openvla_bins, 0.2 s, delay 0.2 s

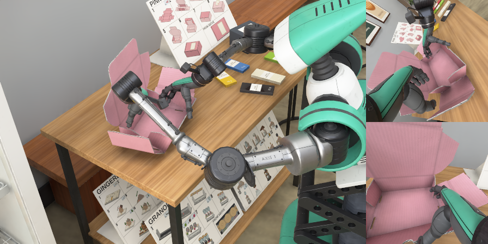R -28 -41 1657, -26 93 28, -63 -38 68, 96, tips 15 -30 113, 24 122 114, 2 126 113, -12 118 115, -29 115 94. L -147 -16 1482, -24 70 68, -30 61 -73, 52, tips 15 -13 124, 21 -80 125, 4 -80 125, -12 -81 122, -27 -83 109. Base. Camera 1040, -6 -78 -62

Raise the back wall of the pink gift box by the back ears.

128 128 128 128 128 128 255 128 128 128 128 128 128 128 128 128 128 128 128 128 128 128 127 133 143 128 129 129 126 129 125 128 128 130 128 128 129 128 128 131 128 128 131 128 128 128 128
